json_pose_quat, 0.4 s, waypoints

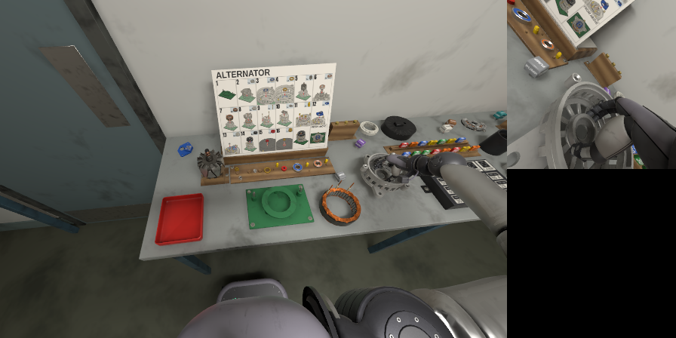R 453 -518 54, 0 0 -100, 100 5 -1, 47, tips 13 9 104, 20 68 105, 5 69 105, -8 36 47. Base. Head -6 54. Camera 124 -12 612, 58 -5 -81, -10 -100 0
{"arm": {"position": [0.453, -0.518, 0.054], "rotation": [0.001, -0.690, -0.724, 0.003], "gripper": 0.047, "thumb": [0.013, 0.009, 0.104], "index": [0.020, 0.068, 0.105], "middle": [0.005, 0.069, 0.105], "ring": [-0.008, 0.036, 0.047]}, "base": [0.000, 0.000, 0.000], "head": [-0.098, 0.949]}

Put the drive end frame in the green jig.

{"arm": {"position": [0.430, -0.382, 0.171], "rotation": [0.002, -0.840, -0.543, 0.003], "gripper": 0.032, "thumb": [0.016, 0.045, 0.094], "index": [0.018, 0.049, 0.102], "middle": [0.005, 0.050, 0.100]}}
